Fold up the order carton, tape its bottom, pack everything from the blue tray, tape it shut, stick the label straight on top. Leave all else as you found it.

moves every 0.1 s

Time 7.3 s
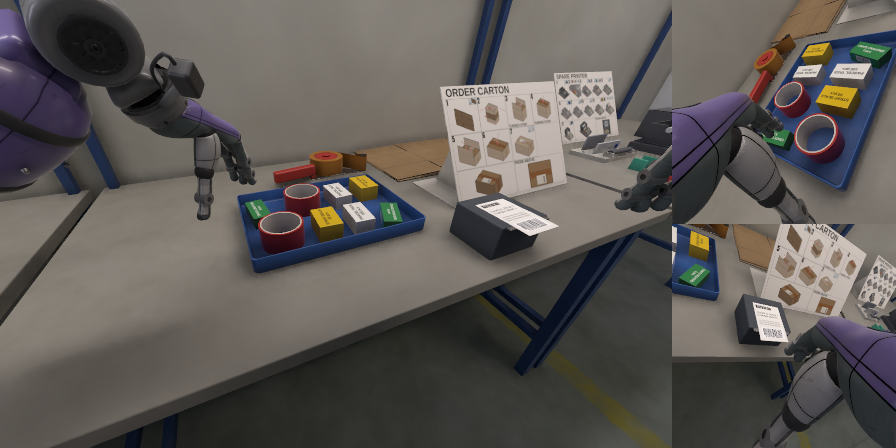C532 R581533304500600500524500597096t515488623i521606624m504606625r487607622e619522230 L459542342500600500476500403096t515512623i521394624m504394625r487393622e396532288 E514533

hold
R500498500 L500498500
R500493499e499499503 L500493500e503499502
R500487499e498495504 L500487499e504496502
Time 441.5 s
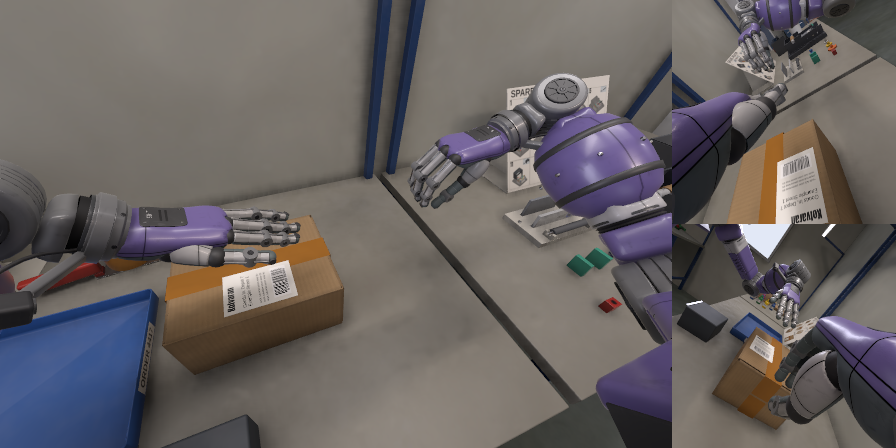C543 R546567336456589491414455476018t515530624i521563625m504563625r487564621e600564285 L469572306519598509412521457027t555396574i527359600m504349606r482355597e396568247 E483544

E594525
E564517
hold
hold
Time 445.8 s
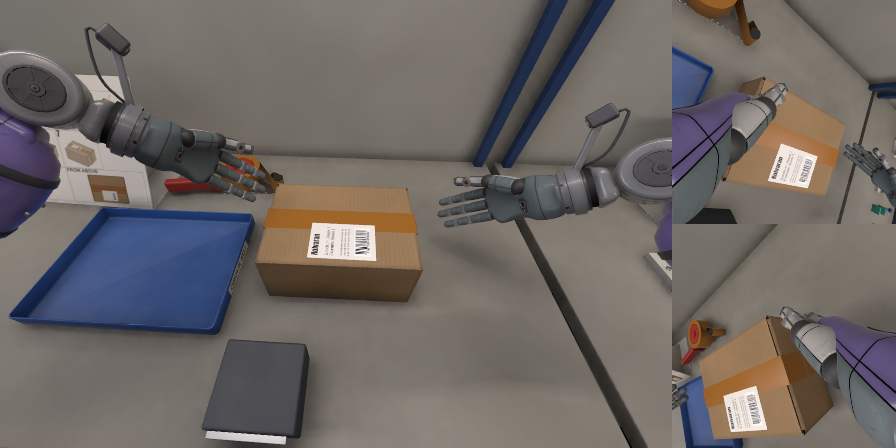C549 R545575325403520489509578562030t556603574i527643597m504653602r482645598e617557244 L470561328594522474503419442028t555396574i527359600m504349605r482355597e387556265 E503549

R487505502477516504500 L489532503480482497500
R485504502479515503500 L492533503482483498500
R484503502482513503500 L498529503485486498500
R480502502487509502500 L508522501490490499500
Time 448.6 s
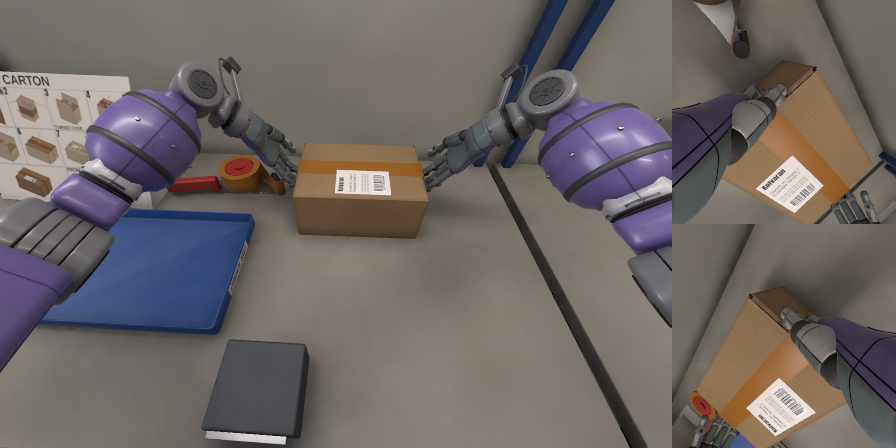C549 R540577367402517510519595524030t556603574i527643598m505654600r483645598e591557281 L489577370598518498517405475032t555396574i527355593m504343596r482354595e420559294 E503549

R500498516m500490510r500497503 L510499516i500503504m501506508
R503499513 L506499513i500503504m501507509r501507508
R509498508m500491510 L497499508r501507508
R515498502 L487498503i500500501m501506508
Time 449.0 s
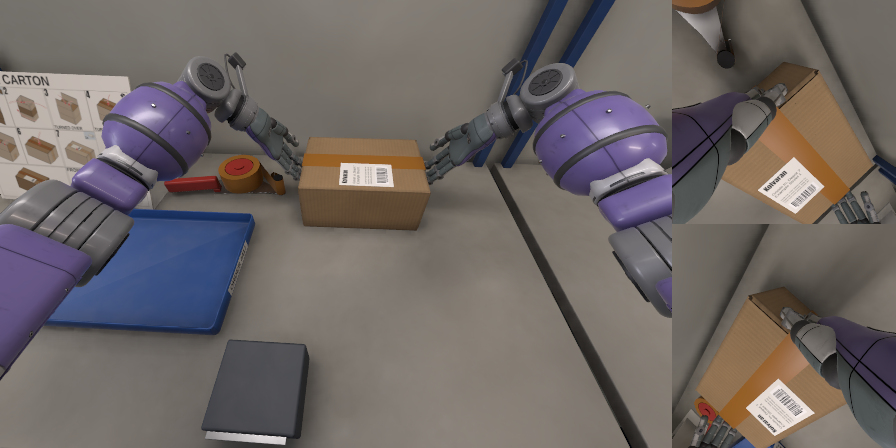C549 R544577372402516510518595524028t556603574i527642599m504652603r483643600e587553286 L489577375599517498516405475030t555396574i527357597m504346601r482357599e425557297 E503549

R521498499i500501499m501492508r500500499 L480498501501500496500i500500501m501506506e489499496
R524499498i500502498r500502497 L477499501i500499500m500500501r500499499
R517500499i500502498m500505495r500503497 L483500501m499497496r499495495
R507500500m500508493 Lm499496496r499495494
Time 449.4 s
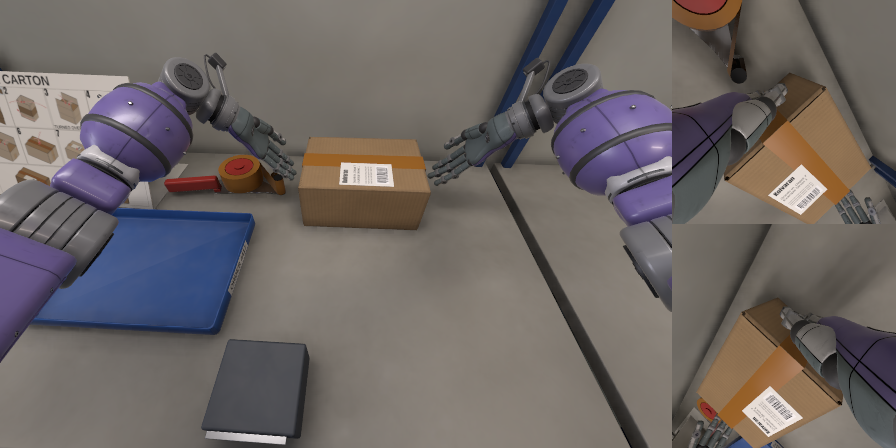C549 R552576372401514510516596525026t556603574i527643597m505646609r483644598e588552286 L481576376599514498513404474029t555396574i527356597m505349605r483359601e421556297 E503549

Rm499507493
hold
Rm500501498 Lr500499499
Rm500501499
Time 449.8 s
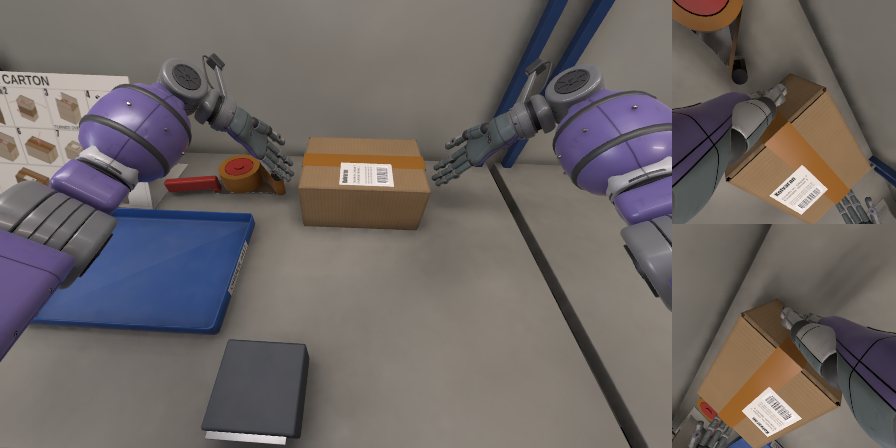C549 R552576372401513509515596525030t556603574i527643597m504653602r483645598e588552286 L481577376599513498513404474030t555396574i527356597m504347602r482355597e421556296 E503549

hold
R501500499
hold
hold
hold
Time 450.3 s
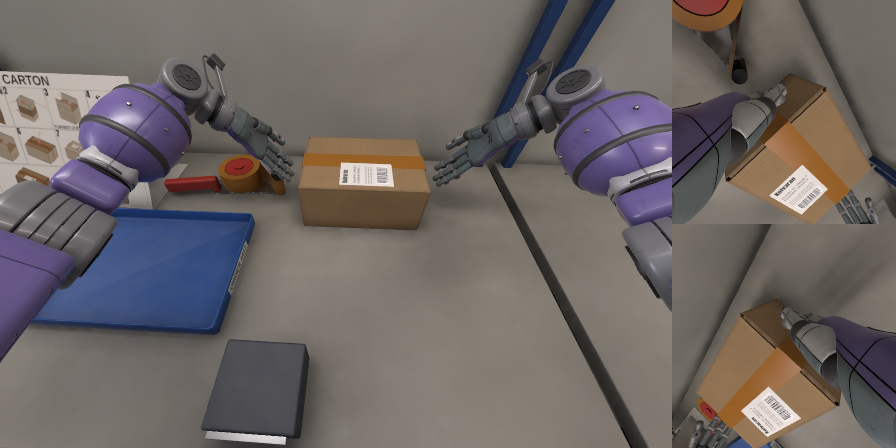C549 R552576372401513510515596525030t556603574i527643597m504654602r483645598e588552285 L481577376599514498513404474030t555396574i527356597m504347602r482355597e421556296 E503549

R499481501e504489501 L500479500
R499462501 L500458500
R500452500 L500448500
R500457500 L500450499
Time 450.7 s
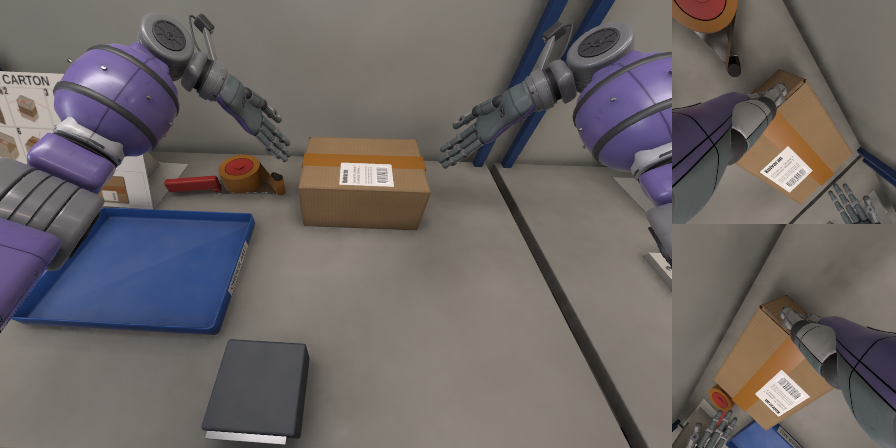C549 R552561372401514510516596525030t556603574i527643597m504654602r483645598e590546287 L481560376599514498513404474030t555396574i527356597m504347602r482355597e420550298 E503549

R500473500 L500450500
L500453500
R500500500 L500472500
hold
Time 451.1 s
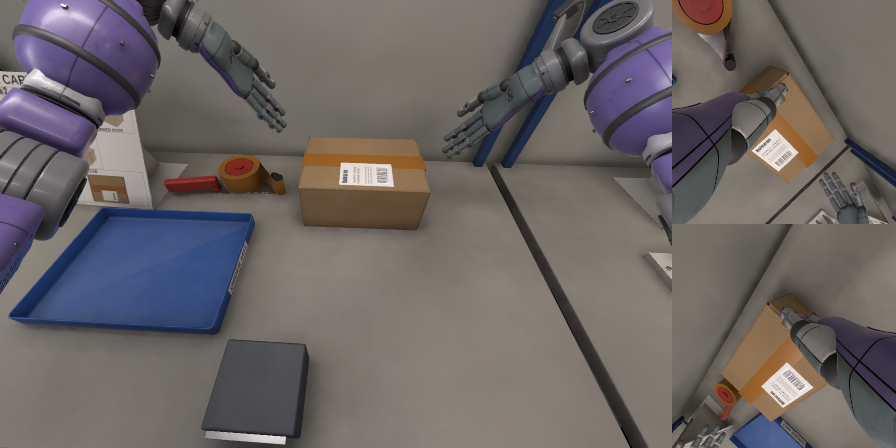C549 R552557372401514510516596525030t556603574i527643597m504653602r483645598e590543287 L481544376599514498513404474030t555396574i527356597m504347602r482355597e421541301 E503549

L500500500
hold
hold
B500502500
B499506500
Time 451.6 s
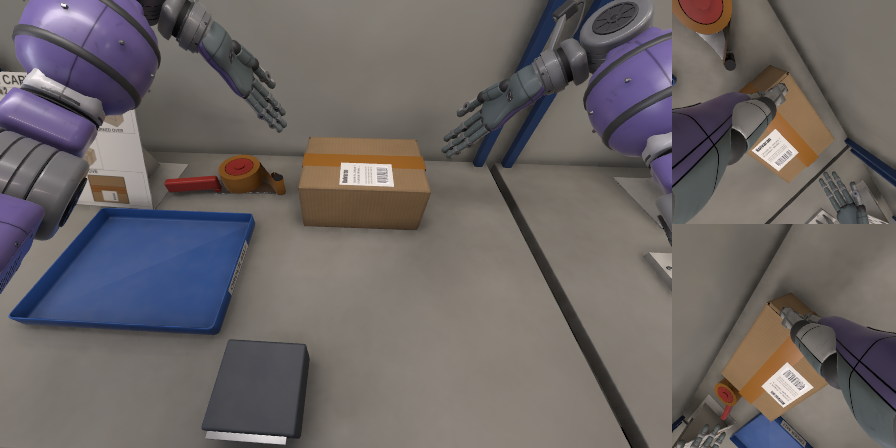C549 R552557372401513509515596525030t556603574i527643597m504654602r483645598e590543287 L481544376599514498513404474030t555396574i527356597m504347602r482355597e421541301 E503549

B498512500
L498500500 B497517500
B496522500
B496526500
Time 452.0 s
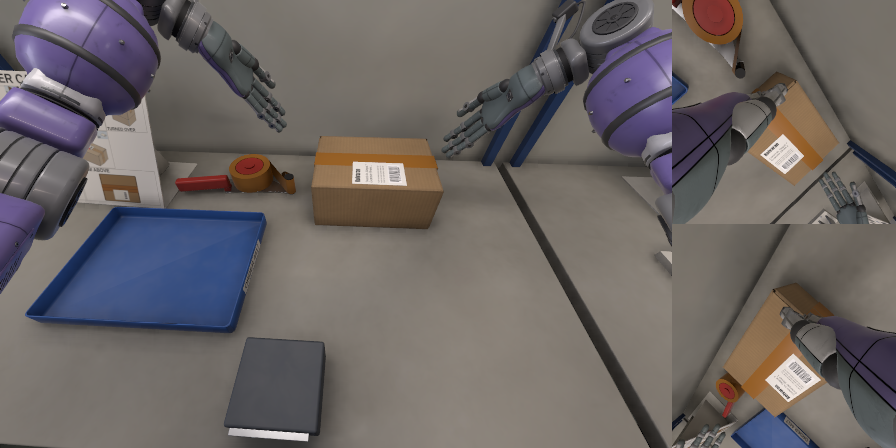C549 R552557372401513509515596525030t556603574i527643597m504653602r483645598e591543287 L481544376599514498513404474030t555396574i527356597m504347602r482355597e423541301 E503549

B496530500
B495533500
B495534499
B495535499
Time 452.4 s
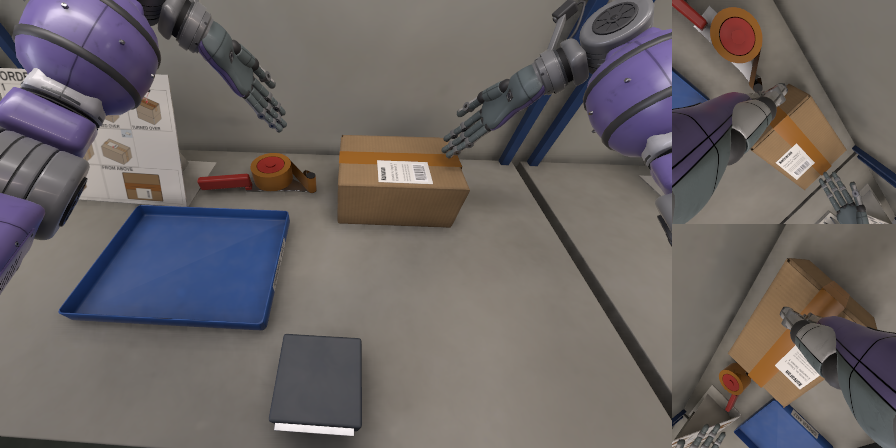C549 R552557372401513509515596525030t556603574i527643597m504653602r483645598e592543287 L481544376599513498512404474030t555396574i527356597m504347602r482355597e423541301 E503549

B494537500
B494537500
B494537500
B495536500
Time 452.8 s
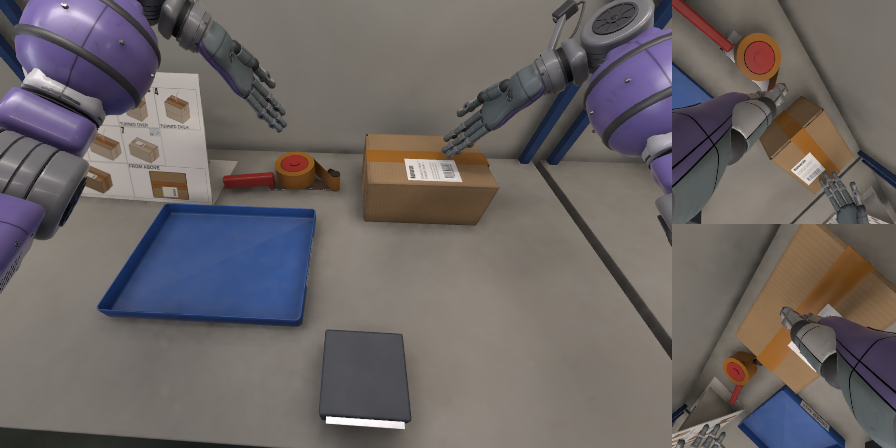C549 R552557372401514509515596525030t556603574i527643597m504653602r483645598e592543287 L481544376599513498512404474030t555396574i527356597m504347602r482355597e424541301 E503549

B495533500
B495531500
B495527500
B496524500
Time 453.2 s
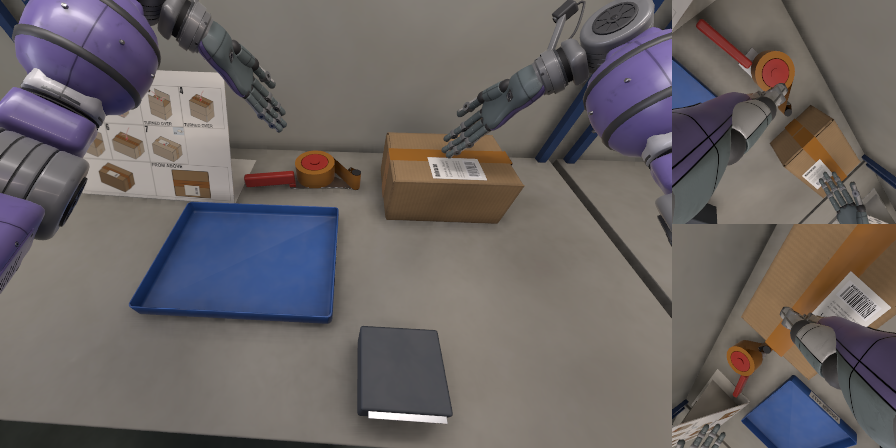C549 R552557372401514509516596525030t556603574i527643597m504653602r483645598e592543287 L481544376599513498512404474030t555396574i527356597m504347602r482355597e423541301 E503549

B497520500
B498516500
B499511499
B499505500
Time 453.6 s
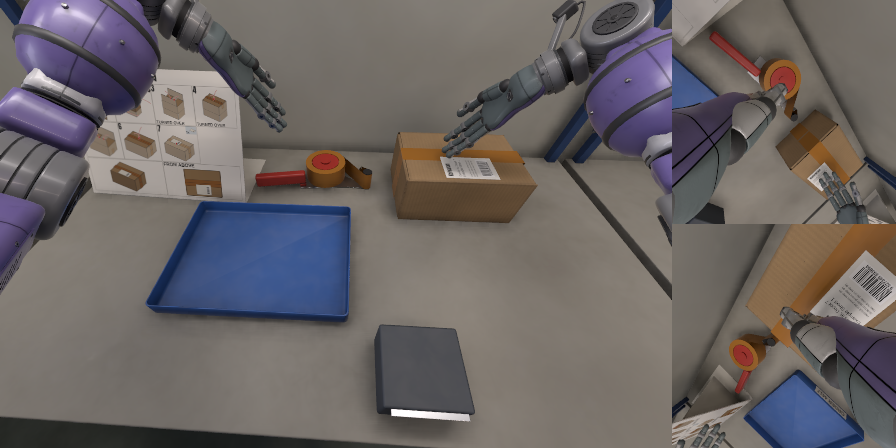C549 R552557372401514510516596525030t556603574i527643597m504653602r483645598e591543287 L481544376599513498512404474030t555396574i527356597m504347602r482355597e422541301 E503549

B500503500
B501504500
B501509500
R498500501500499500500 B502515500
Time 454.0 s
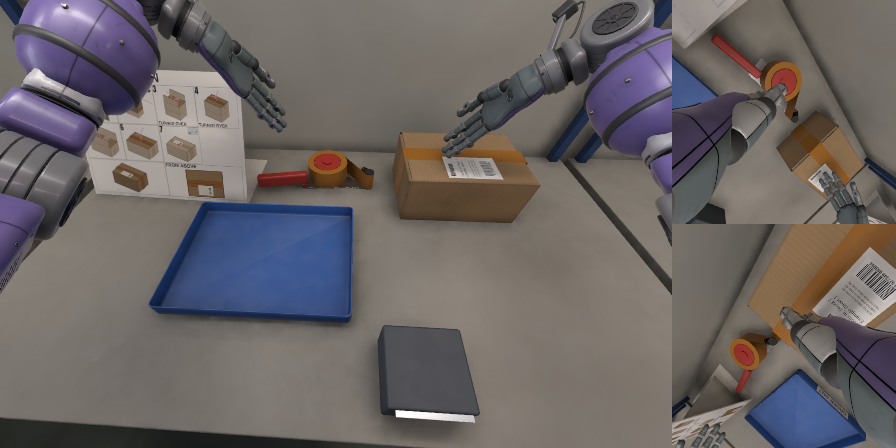C549 R552557372401513509515596525030t556603574i527643597m504654602r483645598e590543287 L480544376599514498513404474030t555396574i527356597m504347602r482355597e422541301 E503549

B503520500
B504524499
B504528499
B504530500
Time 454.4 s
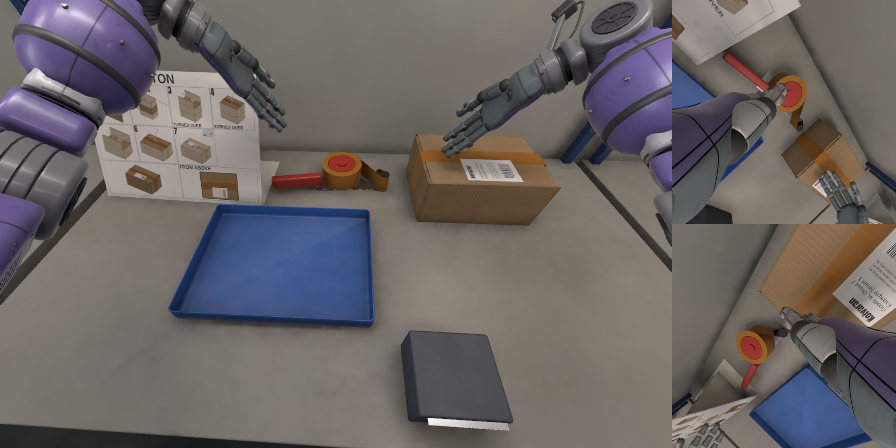C549 R552557372401513509515596525030t556603574i527643597m504654602r483645598e591542287 L481544376599514498513404474030t555396574i527356597m504347602r482355597e423541301 E503549

B505533500
B505535500
B505537499
B506537500
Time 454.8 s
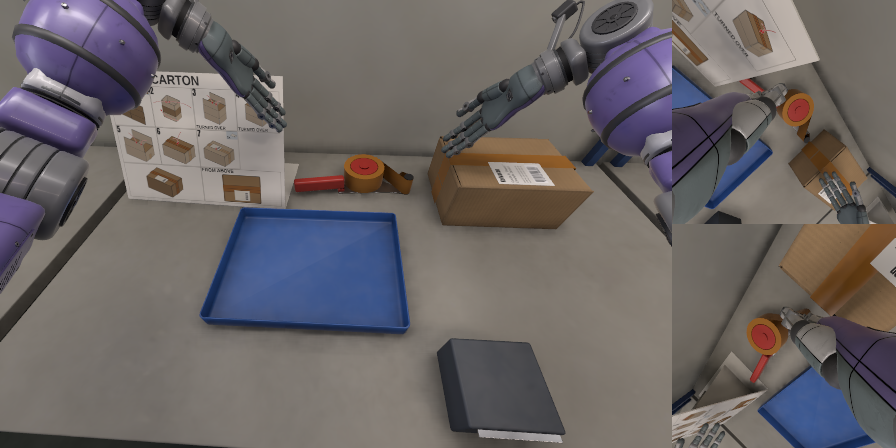C549 R552557372401513509515596525030t556603574i527643597m504654602r483645598e592542287 L481544376599514498513404474030t555396574i527356597m504347602r482355597e423541301 E503549

B506538500
B505536500
B505535499
B505532499
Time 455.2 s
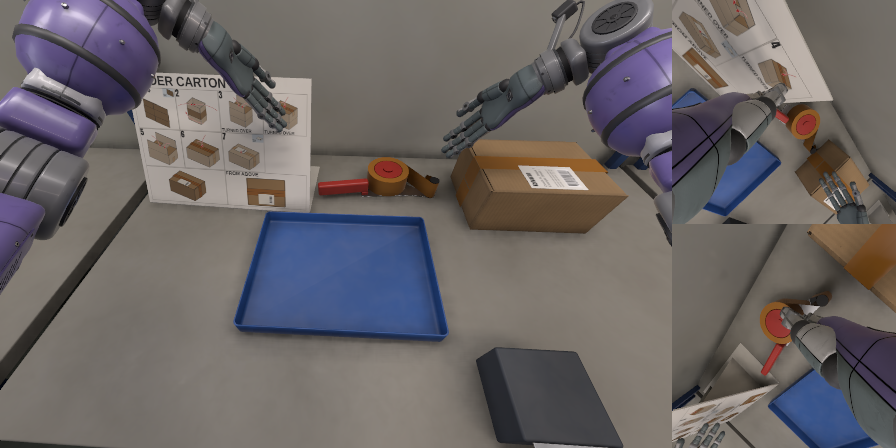C549 R552557372401513509515596525030t556603574i527643597m504653602r483645598e592542287 L481544376599514498513404474030t555396574i527356597m504347602r482355597e423541301 E503549

B505530500
B504526500
R501500500 B503523500
B502518500
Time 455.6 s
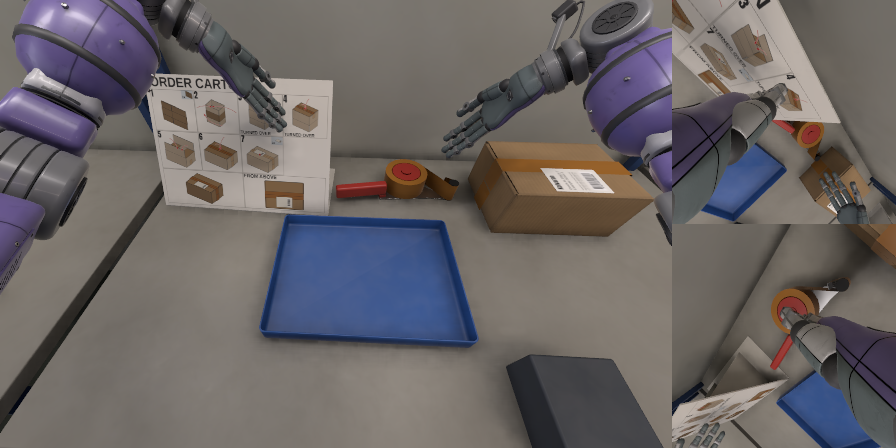C549 R552557372401513509515596525030t556603574i527643597m504653602r483645598e591542287 L481544376599513498512404474030t555396574i527356597m504347602r482355597e423541301 E503549

B502513500
B502508499
B501504500
hold
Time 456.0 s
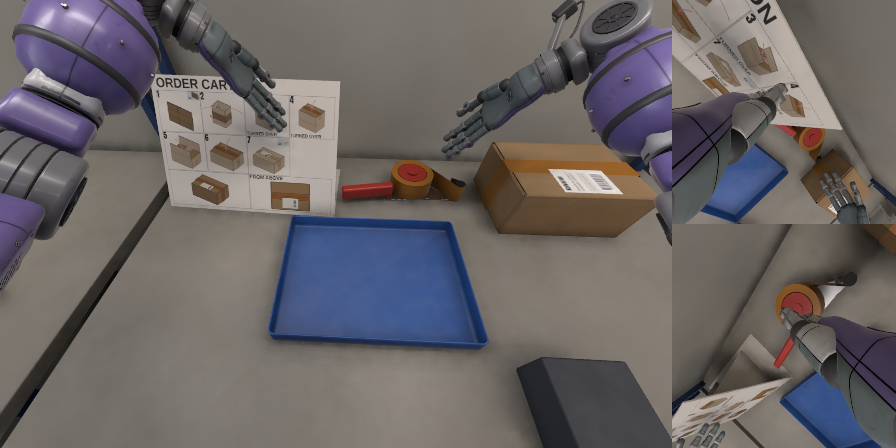C549 R552557372401513509515596525030t556603574i527643597m504653602r483645598e590542287 L481544376599513498513404474030t555396574i527356597m504347602r482355597e422541301 E503549

hold
hold
hold
hold
E507493
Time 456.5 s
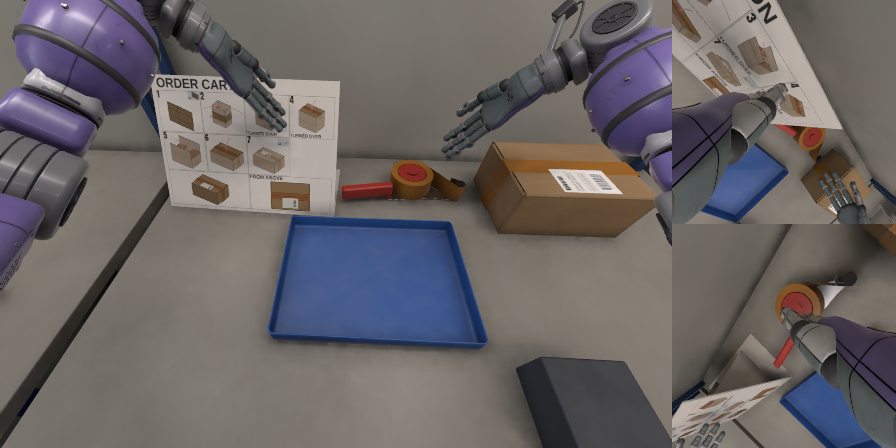C549 R552557372401513509515596525030t556603574i527643597m504653602r483645598e590542287 L481544376599514498513404474030t555396574i527356597m504347602r482355597e421541301 E503549

E528471
E555443
E575422
E575422
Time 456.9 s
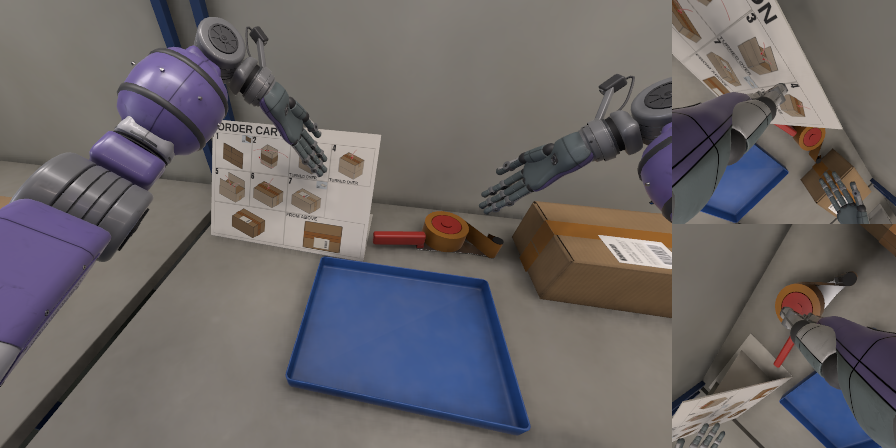C538 R576560358404513526519596522030t556603574i527643597m504653602r483645598e598546268 L507548375597514480508404472030t555396574i527356597m504347602r482355597e435544312 E514539

E554443
hold
hold
hold
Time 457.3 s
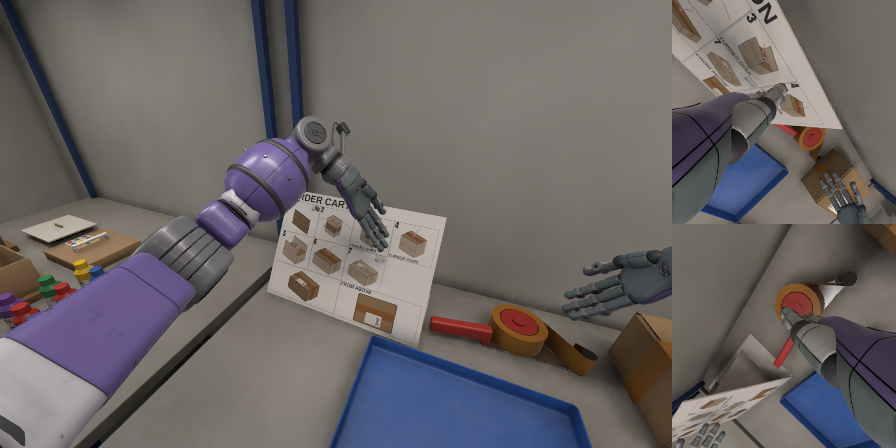C526 R598564340411513543523596518030t556603574i527643597m504653602r483645598e604550248 L533552369592514463502404471030t555396574i527356597m504347602r482355597e451549320 E524527

hold
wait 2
Li500499498
Lt507505502i499502502m500501501
Lt522527517i497512513m500508508r501504505
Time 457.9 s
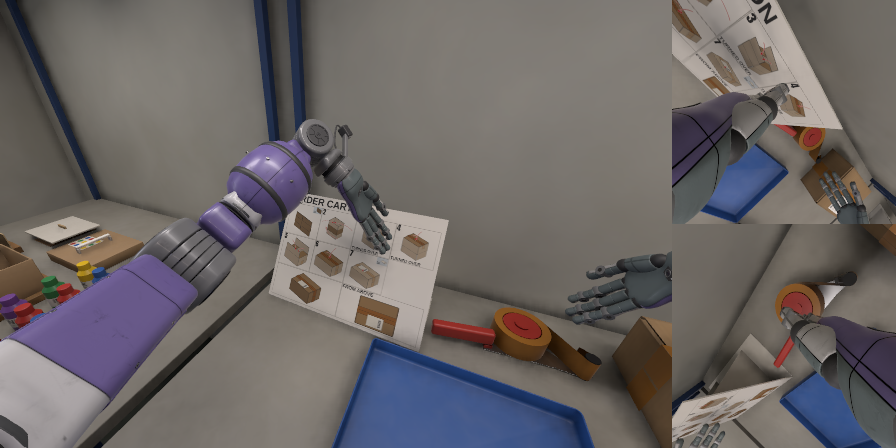C526 R599564340411513544523596518030t556603574i527643597m504654602r483645598e604550247 L534552369592514463502404471031t560399576i526360601m504348603r482355597e451549320 E525527

Lt518556535i496523519m500524517r502514513
Lt487581545i495530520m500539520r504521517
Lt442589532i497523513m500536513r504526517
Lt448560514r503522511
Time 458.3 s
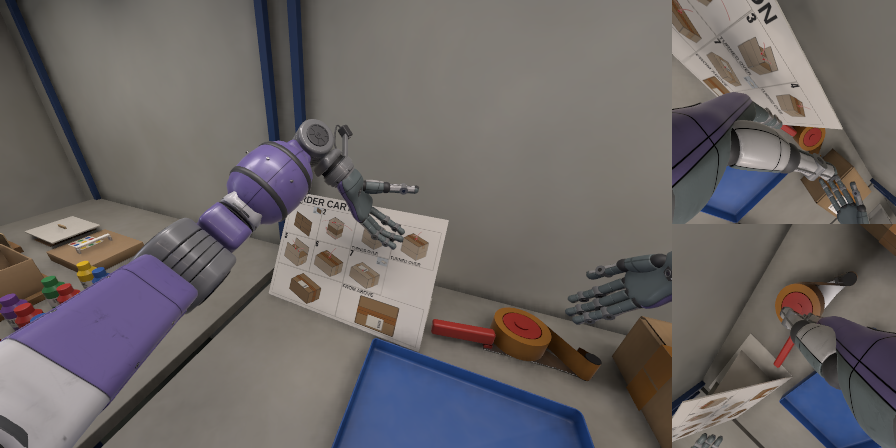C526 R599564340411513544523596518030t556603574i527643597m504654602r483645598e604550247 L534552369592514463502404471088t539493626i521392623m504389625r487381618e451549320 E525527

Lt464532499r501515506
Lr501508502
Lt493499500i500502501m500502500r500505501
L498499506507505503500t497490501i500507501m500508500r500509500
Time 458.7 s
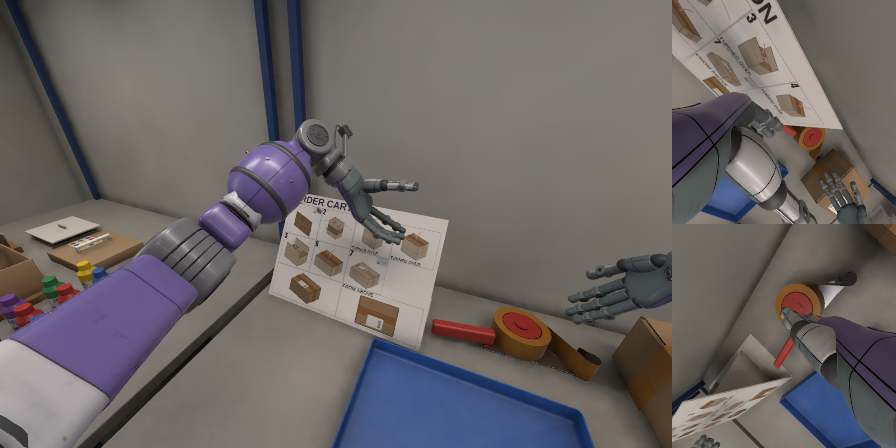C526 R599564340411513544523596518030t556603574i527643597m504653602r483645598e604550247 L534552369591514462502405470096t516509624i521395624m504394625r487394622e451549320 E525527

L495499514515510508500t499485501i500512501m500512500r500512500
L493498517519513510500t500487500i500510500m500512500r500512500
L493499515520514511500t500489500i500507499m500512500r500512500
L492499512521514511500t500495500i500508499m500512500r500512500
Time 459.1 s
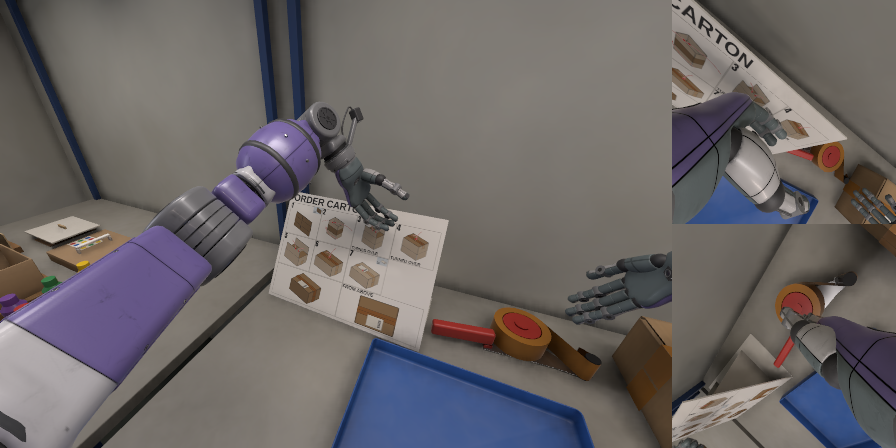C526 R599564340411513544523596518030t556603574i527643597m504653602r483645598e604550247 L530552375579539452507418444068t515493625i521409626m504411625r487411622e458538321 E525527

L492500509520513510500t500496500i500501500m500501500r500505500
L491500509521513510500t501482498i500508500m500503500r500503500
L492500510520513510500t500497500i500504500m500504500r500502500
L492500512520514510500i500504500
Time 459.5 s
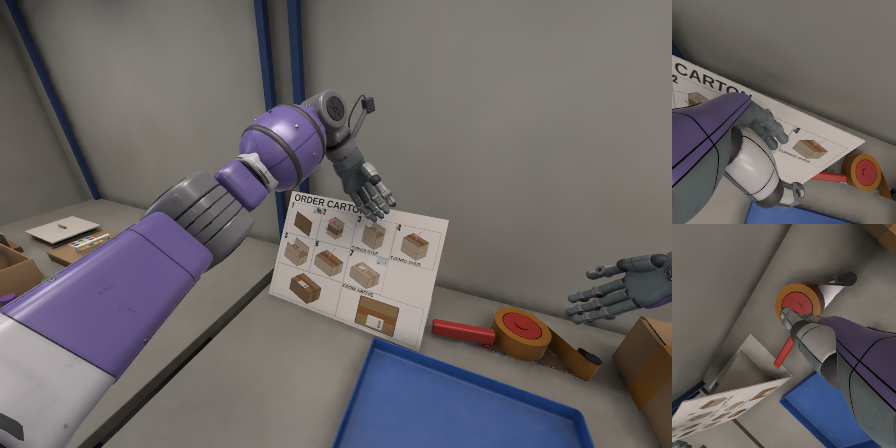C526 R599564340411513544523596518030t556603574i527643597m504653602r483645598e604550247 L526553380562564454504439421053t516484624i521416625m504416625r488416622e460534321 E525527

L493499513520514510500i500502500
L493499514521514511500r500501500
L494499515521513510500
L495500517520513510500t500501500
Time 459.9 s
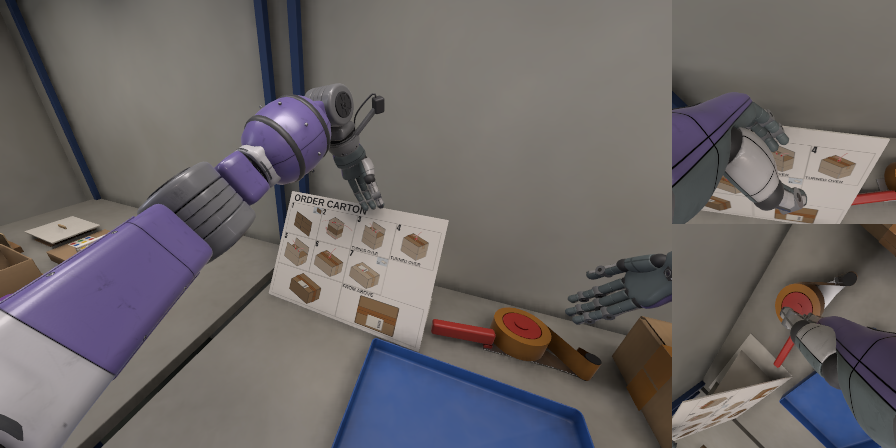C526 R599564340411513544523596518030t556603574i527643597m504653602r483645598e604550247 L522554387542585466493466406056t515488625i521418625m504418625r488417622e460531321 E525527

L495499518520513510500
L496498519520513510500
L496499520520513510500
L496499521520514510500
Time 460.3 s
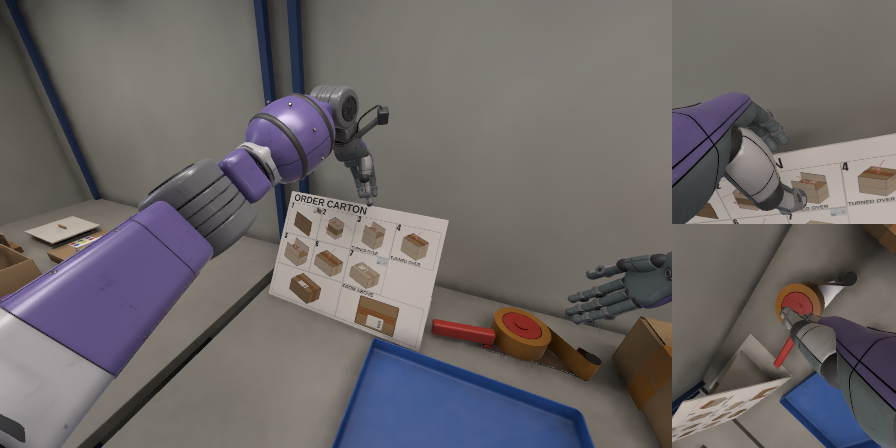C526 R599564340411513544523596518030t556603574i527643597m504654602r483645598e604550247 L519554396522597487476493403056t515488625i521418625m504418625r488417622e461530321 E525527

L496499522520514510500
L495499520520514510500
L495501517520513510500e487505501
L496501511514509507500
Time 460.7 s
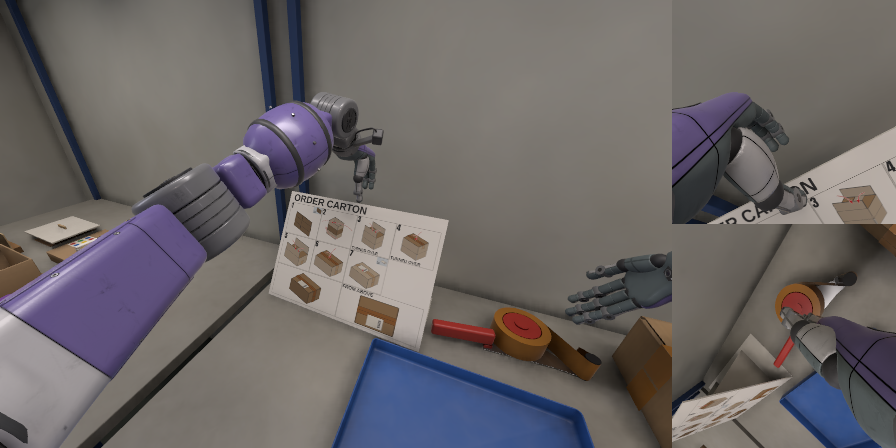C526 R599564340411513544523596518030t556603574i527643597m504653602r483645598e604550247 L517554405508599513457515411056t515488625i521418625m504418625r488417622e459531321 E525527

hold
hold
hold
L499509498
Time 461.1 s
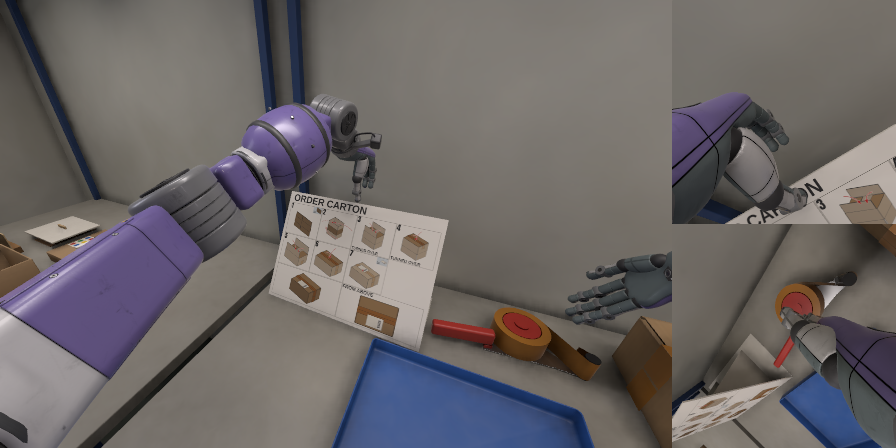C526 R599564340411513544523596518030t556603574i527643597m504653602r483645598e604550247 L517554405507599515456516412056t515488625i521418625m504418625r488417622e457532321 E525527

L497518495
L496523494500501500500
L497521495
L498521494
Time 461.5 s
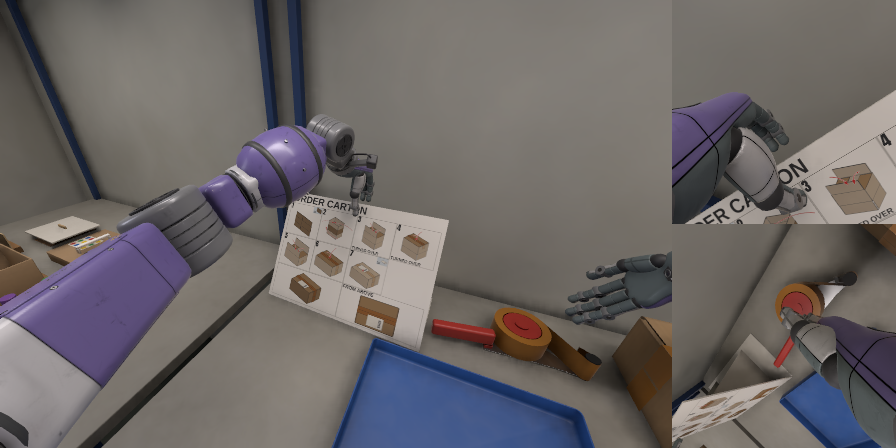C526 R599564340411513544523596518030t556603574i527643597m504653602r483645598e604550247 L515563403507599515455516412056t515488625i521418625m504418625r488417622e452538321 E525527

L498520494
L499512497
L499504499
hold
hold
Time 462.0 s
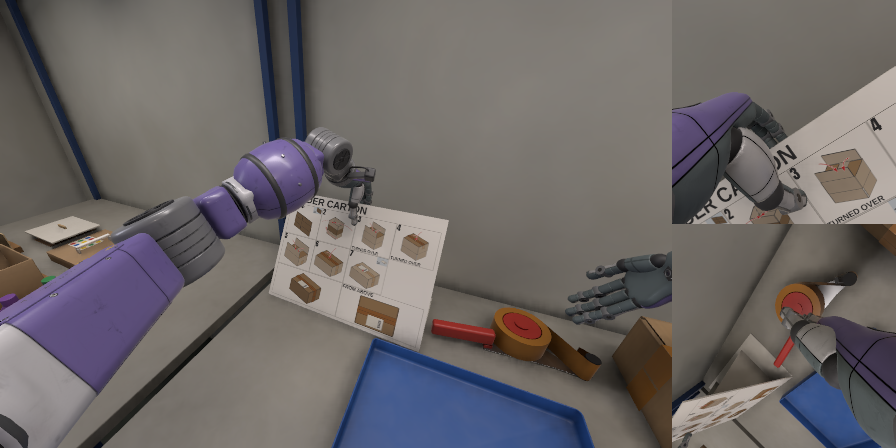C526 R599564340411513544523596518030t556603574i527643597m504653602r483645598e604550247 L515568402507599515455516412056t515488625i521418625m504418625r488417622e449541321 E525527

Lt500498500i500503500m500503500r500503500
Lt500495500i500505500m500505500r500505500
Li500505500m500505500r500505500
Lt500496500i500505500m500505500r500505500
Lt500496500i500505500m500505500r500505500
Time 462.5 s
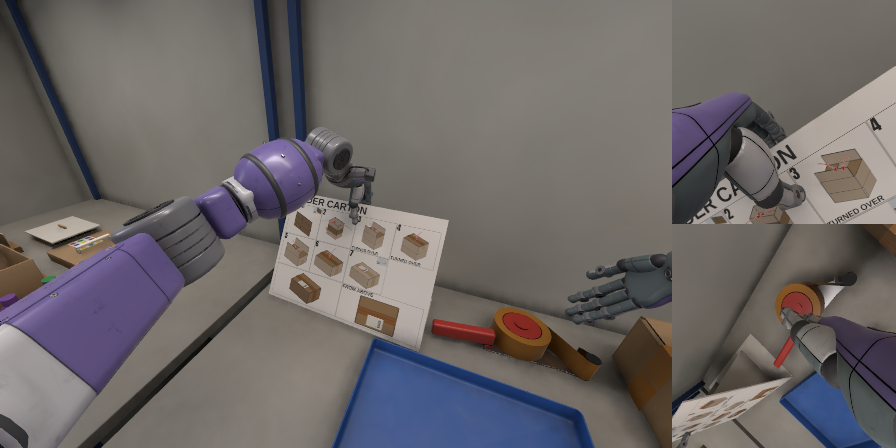C526 R599564340411513544523596518030t556603574i527643597m504653602r483645598e604550247 L515568402507599515455516412046t515484625i521423626m504424625r488423622e449541321 E525527

Lt500496500i500505500m500505500r500505500
Lt500496500i500505500m499505500r500505500
Lt500496500i500505500m499505500r500505500
Lt500496500i500506500m500505500r500505500
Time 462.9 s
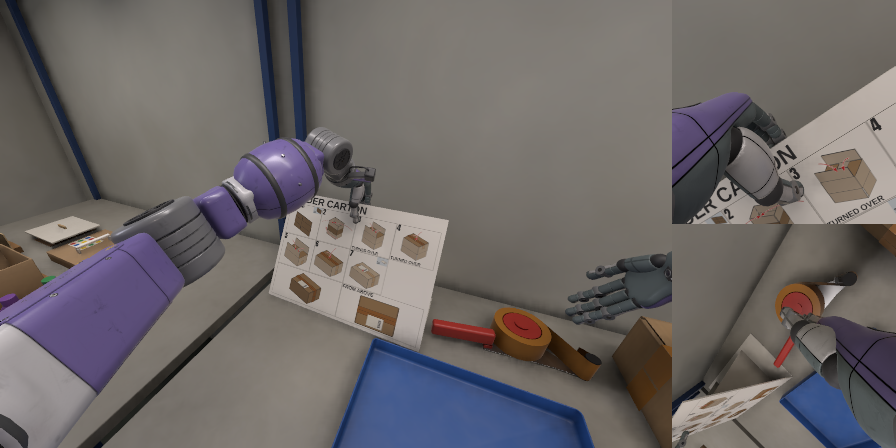C526 R599564340411513544523596518030t556603574i527643597m504653602r483645598e604550247 L515567402507599515455516412034t515479625i521430626m504430625r488429622e449541321 E525527

Lt500495500i500506500m500505500r500505500
Lt500495500i500506500m500505500r500505500
Lt500495500i500506500m500505500r500505500
Lt500495500i500504500m500505500r500505500
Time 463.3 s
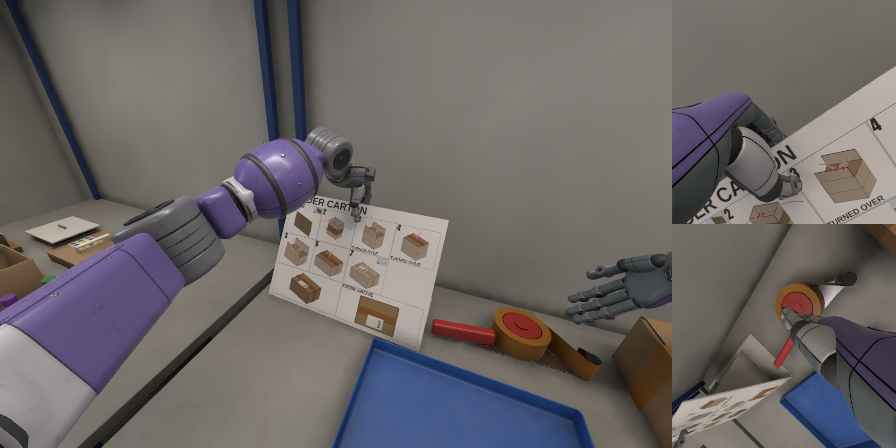C526 R599564340411513544523596518030t556603574i527643597m504653602r483645598e604550247 L515567402507599515455516412022t516473625i521437626m504436625r488436622e449541321 E525527

Lt499495500i500500499m500505500r500505500
Lt499495500m500505500r500505500
Lt500495500m500505500r500505500
Lt500494500m500505500r500501500
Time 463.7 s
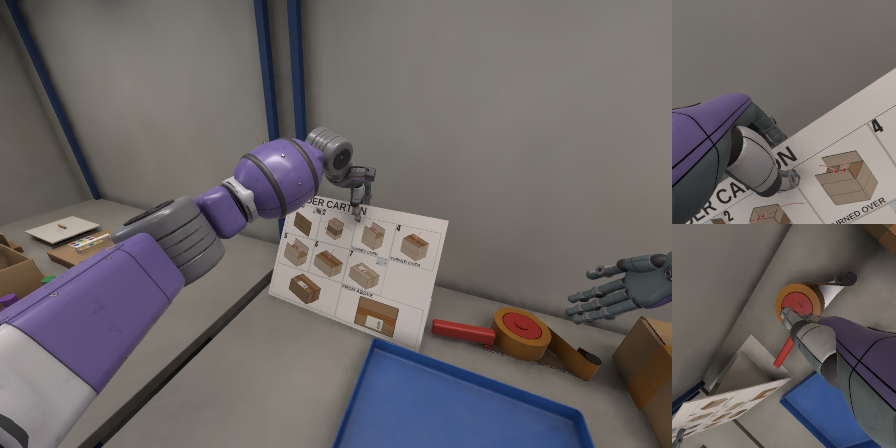C526 R599564340411513544523596518030t556603574i527643597m504653602r483645598e604550247 L515567402507599514455516412013t515467625i521437625m504443625r488441622e449541321 E525527

Lt500494500i500498501m500505500
Lt500494500m500505500
Lt501494498i500502500m500502499r500502499
Lt502484493i500509497m501505496r500503499
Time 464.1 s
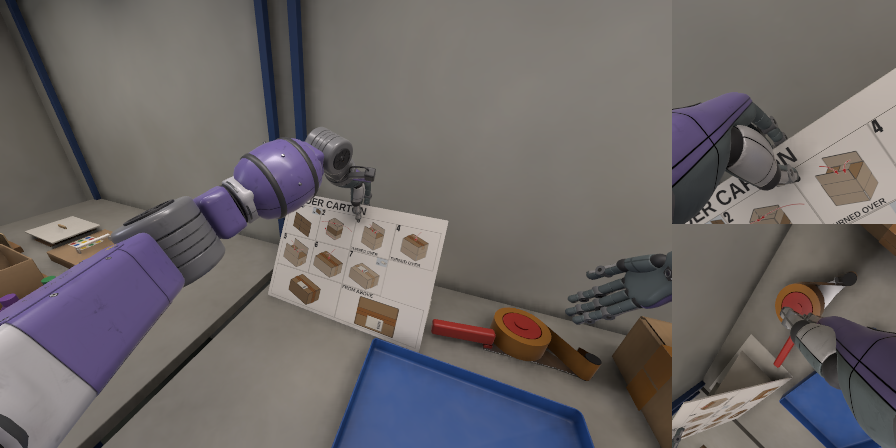C526 R599564340411513544523596518030t556603574i527643597m504653602r483645598e604550247 L515567402507599514455516412008t515463625i521436626m504445627r488441622e449541321 E525527

Lt503475488i499514495m501508495r500504498
L500499499t503475488i499512495m501510494r501505498
L497496494m501511494
L493493488t503478490i500509497
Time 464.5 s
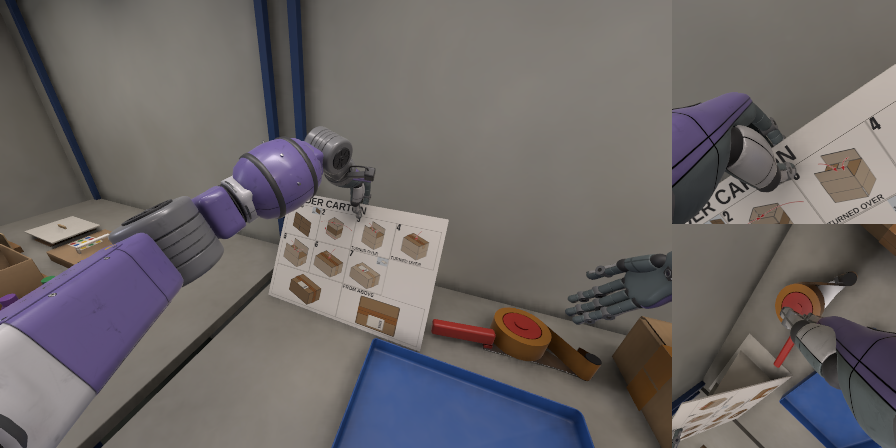C526 R599565340411513544523596518030t556603574i527643597m504653602r483645598e604550247 L514567400507599514455516412000t515459623i520442623m505445625r488442621e448541321 E525527

L491492484m500511494
L491491483
L492492483
L491491483e480497496
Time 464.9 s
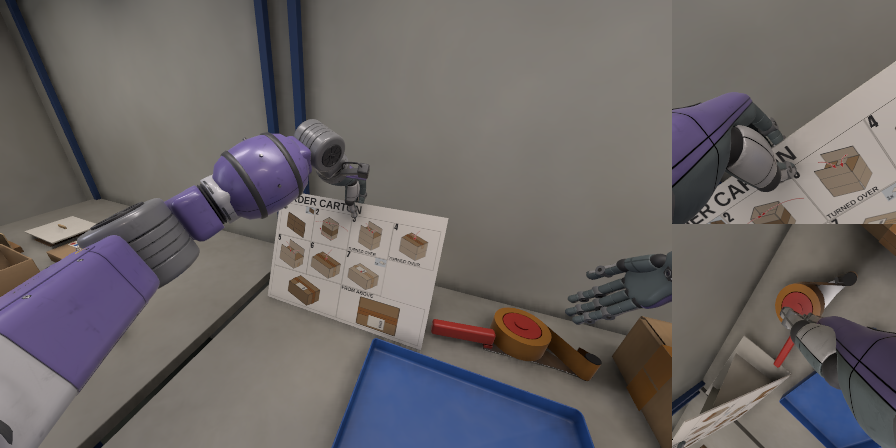C526 R599564340411513544523596518030t556603574i527643597m504654602r483645598e604550247 L511563393507599515455516412000t516459623i521443623m504446625r488443621e440541320 E525527

L490490482e480496496
L490489481e482496496
L492486484
L494482489t501479491m501511495
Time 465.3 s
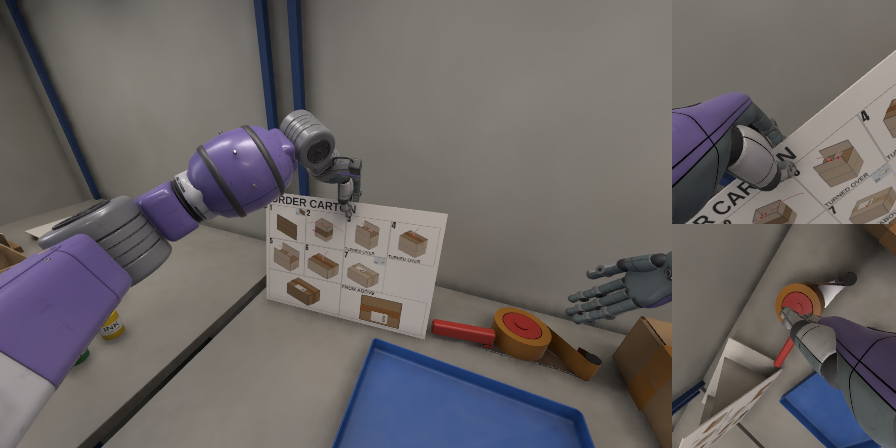C526 R599564340411513544523596518030t556603574i527643597m504653602r483645598e604550247 L507559386507599515455516412000t516458623i521443623m504447625r488446620e432540318 E525527

L497478493
L499473496500501500500
L500472497t500479490i500510497
L499475498
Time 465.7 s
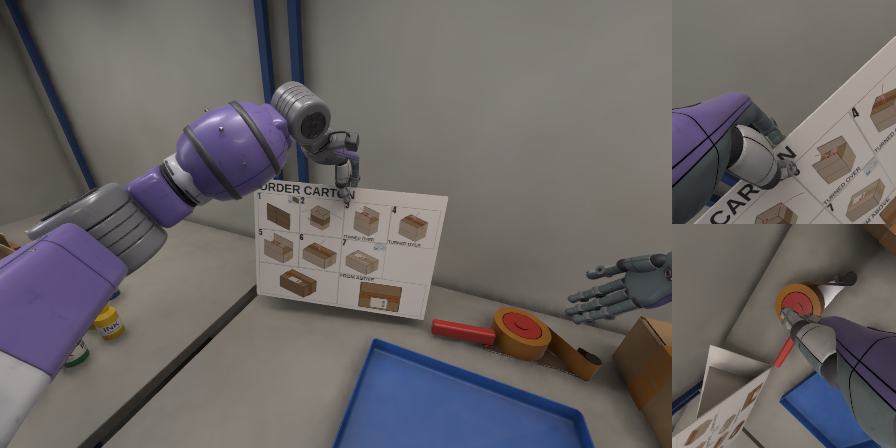C526 R599564340411513544523596518030t556603574i527643597m504653602r483645598e604550247 L506549384507599515454516413000t517457623i521442624m504448625r488446620e432536319 E525527

L499484499
Lt499478490i499511496m501511495
L500499500
hold
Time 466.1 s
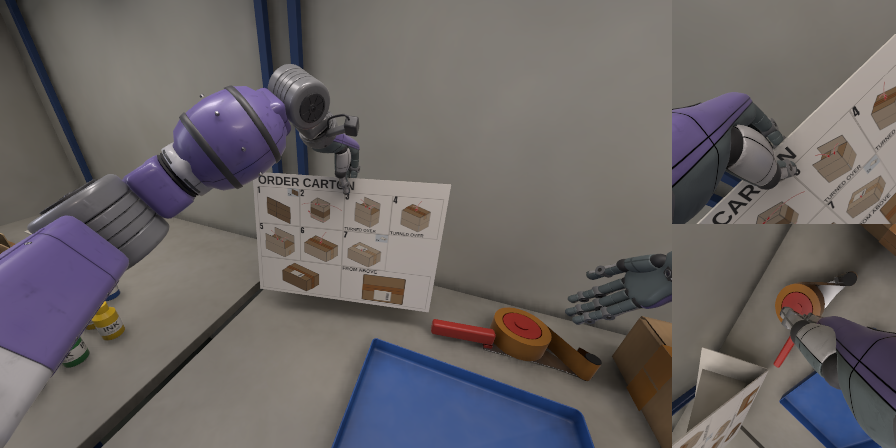C526 R599565340411513544523596518030t556603574i527643597m504654602r483645598e604550247 L505545383507599514454516413000t517458623i520443624m504448625r488446620e433534319 E525527

L500496500
L500480500
L500465500500499500500
L501472499
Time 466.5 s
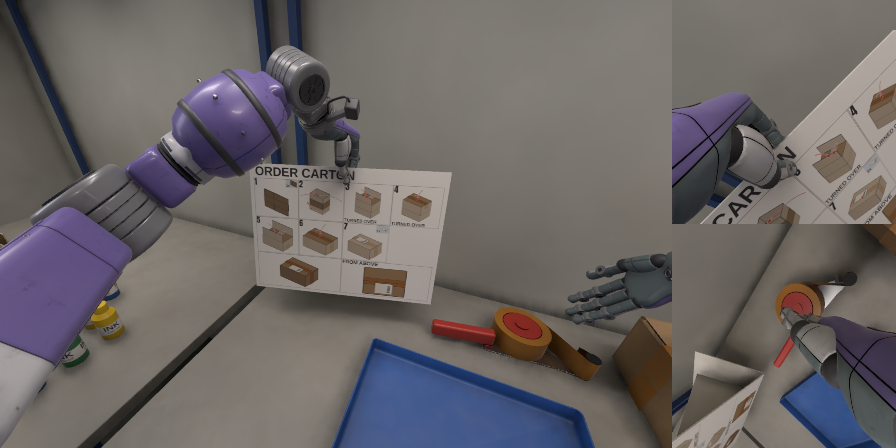C526 R599564340411513544523596518030t556603574i527643597m504653602r483645598e604550247 L505537384508599514455516412000t517458623i520443624m505448625r488446620e436530319 E525527

L501490499
hold
hold
R500499500 L500498499
